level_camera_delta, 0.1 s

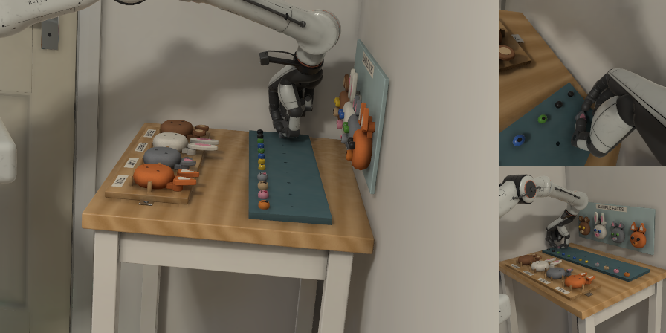R 117 457 1855, 7 100 2, -29 0 96, 8, tips 24 45 154, 25 86 156, 9 61 100, -14 57 89, -30 56 80. Base. Camera 460, 2 28 96, 100 -8 0

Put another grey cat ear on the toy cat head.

R501492500500500500492t500503500i500497499m500500496r500500496l501501497 B500500500
